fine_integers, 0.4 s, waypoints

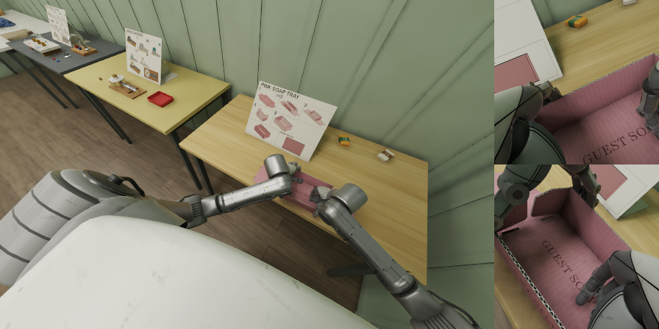R 494 -97 826, -25 1 -97, 92 32 -24, 43, tips 12 8 133, 16 88 134, 7 47 81, -10 43 72. L 539 21 845, -13 -24 -96, -99 8 12, 104, tips 6 34 118, 24 -142 112, 6 -143 112, -11 -143 108. Base. Camera 116 33 1523, 52 27 -81, 46 -89 0
49388,-9748,82560,-17029,-23701,2011,4313,1171,799,13288,1612,8774,13380,659,4690,8061,-1049,4346,7160,53871,2071,84503,19660,-20908,1261,10370,624,3394,11821,2429,-14171,11228,625,-14256,11195,-1083,-14291,10784,0,0,0

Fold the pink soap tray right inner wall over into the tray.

49684,-10228,82106,-14001,-24919,5683,4854,1147,744,13298,1690,9969,13474,658,4691,8070,-1103,4343,7061,53959,2160,84740,19638,-20889,1238,10370,551,3836,11587,2502,-14168,11231,600,-14251,11161,-1085,-14345,10847,-35,6,4
